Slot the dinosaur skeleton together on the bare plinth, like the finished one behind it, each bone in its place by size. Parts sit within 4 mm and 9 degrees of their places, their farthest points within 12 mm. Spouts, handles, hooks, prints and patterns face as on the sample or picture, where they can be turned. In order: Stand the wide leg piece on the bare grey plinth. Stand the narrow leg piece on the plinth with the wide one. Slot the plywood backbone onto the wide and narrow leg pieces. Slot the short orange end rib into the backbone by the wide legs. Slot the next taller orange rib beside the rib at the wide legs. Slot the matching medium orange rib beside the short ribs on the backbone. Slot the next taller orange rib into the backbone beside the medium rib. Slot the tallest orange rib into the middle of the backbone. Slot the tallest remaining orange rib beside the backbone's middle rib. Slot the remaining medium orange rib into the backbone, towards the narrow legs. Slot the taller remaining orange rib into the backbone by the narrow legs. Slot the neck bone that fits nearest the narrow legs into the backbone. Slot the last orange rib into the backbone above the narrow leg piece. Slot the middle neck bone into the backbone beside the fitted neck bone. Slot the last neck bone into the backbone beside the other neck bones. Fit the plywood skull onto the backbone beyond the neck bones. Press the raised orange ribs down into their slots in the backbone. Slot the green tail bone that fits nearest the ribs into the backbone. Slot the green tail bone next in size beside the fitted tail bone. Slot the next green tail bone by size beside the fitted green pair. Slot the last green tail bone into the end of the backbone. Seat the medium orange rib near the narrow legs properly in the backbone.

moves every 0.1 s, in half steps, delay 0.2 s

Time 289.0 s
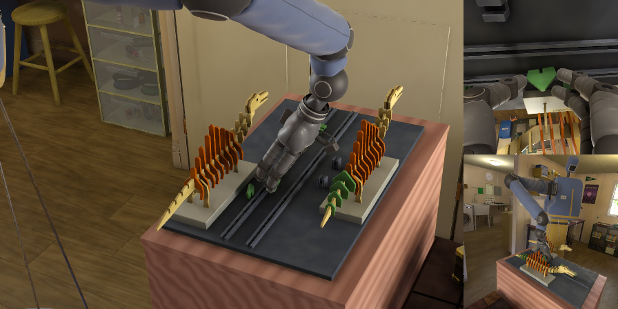C533 R513724579459590515447490416044t500466675i515535678m485529677e489582496

Rt500503501i500494500
Rt500501499i500498499m500500499
Rt500504498i500496498m500498498
Rt500508498i500493498m500496499
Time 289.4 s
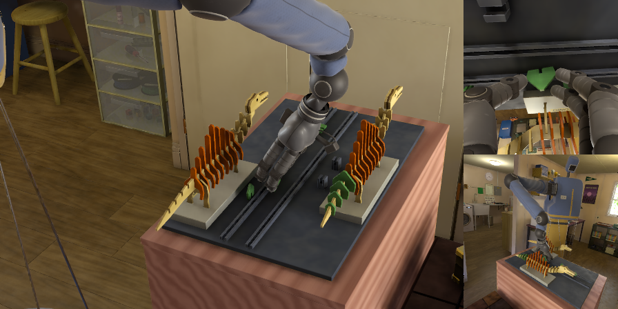C533 R513724579459590516446490416041t500467677i515532679m485528678e489582495

Rm500496499
Ri500492498m500496499
Rt500508498i500491498
Rm500498500
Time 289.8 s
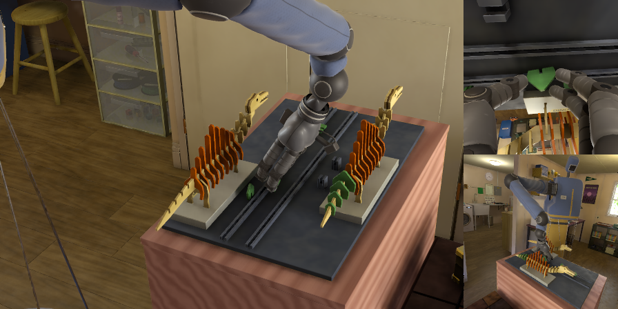C533 R513724579459590516446490416037t500468676i515532678m485524676e489582495

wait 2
R496492501
R496482501
R494462500500498500500e498476501
R489442497500494500500
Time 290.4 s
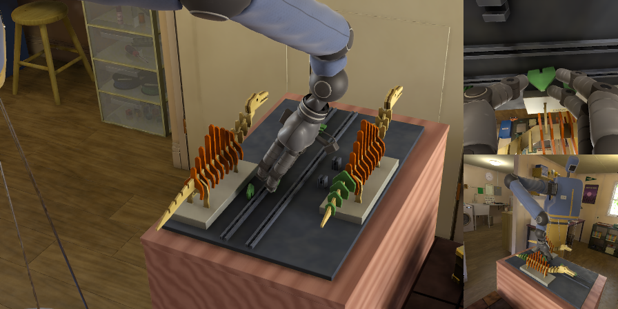C533 R513723579459590515447490416036t500469676i515533678m485522676e489582495

R479422491500484500500
R467410486501474502500
R452404478499460502500
R442402471498450501500
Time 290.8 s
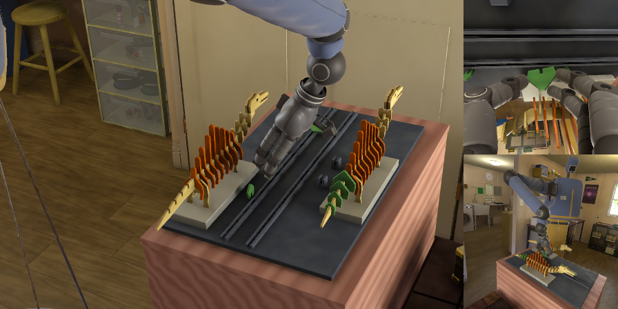C533 R510710577458590512454491412036t500469676i515533678m485522676e486570492

R433408469500444500500e493422510
R428418464501438502500e492424515
R425438463499438502500e493434519
R425456461499436502500
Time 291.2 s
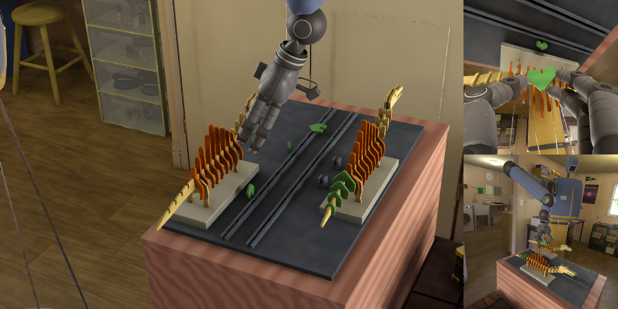C533 R497689570457590497489491401036t500469676i515533678m485522676e483553491

R428474464499438504500
R425492463499438504500
R428506464499440502500
R434518466498446501500e507494517
